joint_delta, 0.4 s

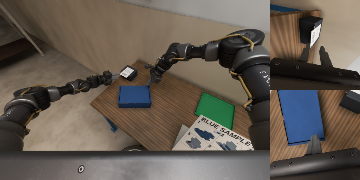R joints 93 19 -120 80 -41 18 -116, 593 -100 144, -1 38 -93, 100 5 1, 0. L joints 57 34 -92 70 4 10 -25, 703 145 112, 62 -71 -34, 20 -28 94, 29. Torso joints 846. Base. Head 0 54. Camera 124 -1 712, 59 0 -81, 0 -100 0

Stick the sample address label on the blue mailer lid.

R502494497484493517498500 L488493512488510500514500 B500500500 E499500
